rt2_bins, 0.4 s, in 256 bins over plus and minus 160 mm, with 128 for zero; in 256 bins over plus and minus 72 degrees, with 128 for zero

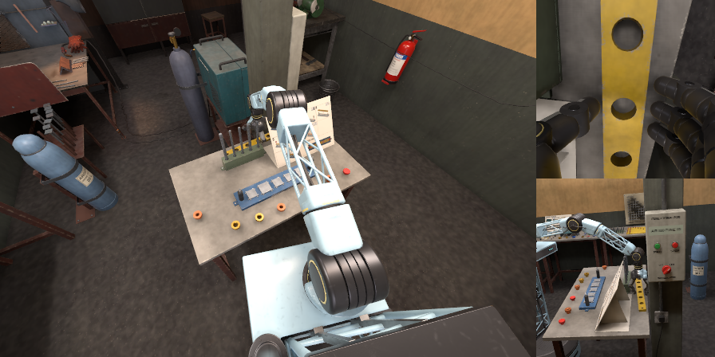R 954 62 23, 0 1 -100, 93 36 1, 57, tips 0 -41 176, 30 39 178, 0 39 178, -30 39 178. Camera 10 189 929, 57 -12 -82, -20 -98 0

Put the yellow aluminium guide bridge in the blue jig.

0 128 128 127 128 128 128 205 128 137 128 128 122 128 128 122 128 128 118 127
